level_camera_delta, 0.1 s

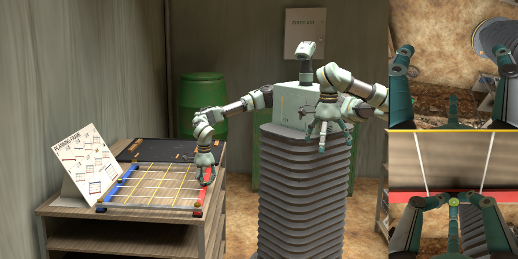R 33 701 1703, 0 100 0, 62 0 79, 16, tips 0 -15 144, 15 9 145, -13 8 145. L 454 416 1351, 0 100 0, -55 0 83, 142, tips 0 82 147, 71 -41 147, -71 -41 147. Base. Camera 743, 0 26 97, 100 2 0

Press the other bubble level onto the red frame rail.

R499500501500500500498t500521488i472483480m527484480 L500500500 B500500500
